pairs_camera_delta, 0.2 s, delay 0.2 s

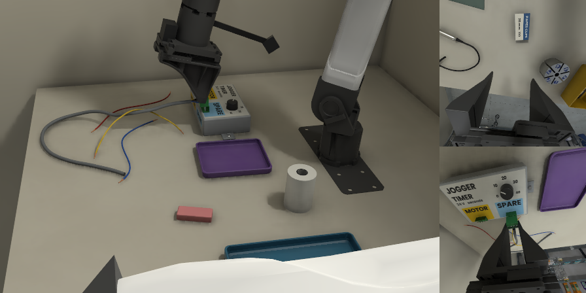R -30 -90 870, -27 85 45, 26 52 -81, 20. L 1 268 220, 0 84 54, 24 52 -82, 75. Camera 1310, 3 -84 -54

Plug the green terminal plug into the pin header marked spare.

R: position x=+0 y=+2 z=+2 rotation rx=+0.0 ry=-0.1 rz=+0.1 grip=-10 | L: position x=+0 y=+0 z=+0
